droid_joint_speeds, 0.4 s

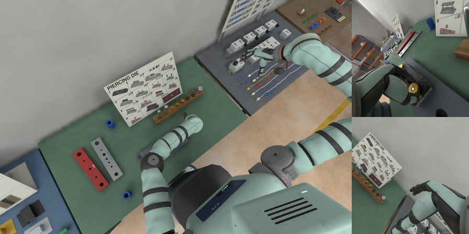R joints 43 128 -29 111 136 -67 33, 376 -440 1303, 0 0 -100, 100 0 0, 81, tips 13 -10 103, 20 89 104, 5 90 105. L joints 82 -4 -91 64 127 -137 -139, 379 -55 931, 0 0 -100, -11 -99 0, 25, tips 14 -19 105, 20 -57 105, 5 -57 106. Torso joints 355. Base. Camera 243 118 1844, 24 -28 -93, -61 -79 8

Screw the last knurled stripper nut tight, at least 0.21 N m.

[0.00, 0.00, 0.00, 0.01, 0.00, 0.00, 0.00, 0.00, 0.000, 0.000, 0.000, 0.000, 0.000, 0.000, 0.000, 0.000, 0.000, 0.07, -0.15, -0.05, -0.85, 0.88, 0.19, 0.89, 0.58, -0.001, 0.012, 0.001, 0.000, -0.009, 0.000, 0.000, -0.009, 0.000, 0.000, 0.000, 0.000, 0.000]
